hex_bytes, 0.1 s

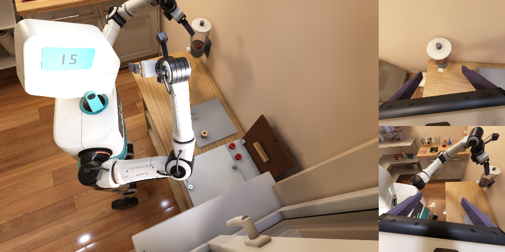R -80 617 548, -36 68 64, 93 17 33, 128. L 54 782 983, 44 83 34, 60 1 -80, 128. Base. Camera 2012, 9 89 44, 99 -10 0

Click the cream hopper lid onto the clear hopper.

done
